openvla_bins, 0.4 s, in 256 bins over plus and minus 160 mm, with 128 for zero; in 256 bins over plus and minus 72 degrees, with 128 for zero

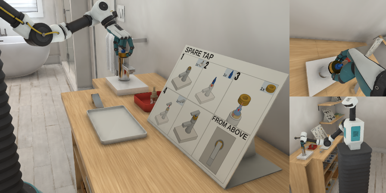R -102 -207 1357, -1 93 36, 92 15 -36, 42, tips 14 18 124, 24 75 125, 6 74 125, -10 42 56, -22 42 51. Base. Camera 1286, 0 -94 -34

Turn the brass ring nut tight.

129 129 129 128 117 124 141 127 117 129 128 137 129 128 136 129 128 128 130 128 128 129 128 128 128
